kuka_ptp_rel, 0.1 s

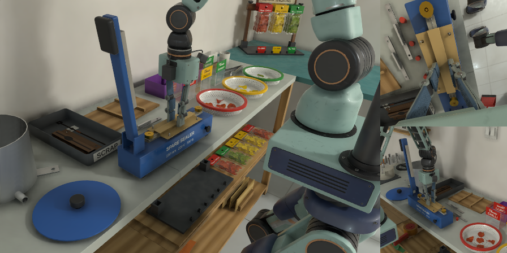R joints 10 24 23 126 -17 33 -62, 406 71 880, 0 0 -100, -100 4 0, 23. Torso joints 344. Base. Camera -65 735 1307, 47 -74 -49, -82 -57 7

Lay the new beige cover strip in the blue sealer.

PTP_REL {A1 -0.08, A2 0.20, A3 -0.08, A4 -0.07, A5 -0.13, A6 -0.11, A7 0.10}
GRIP(19.7)
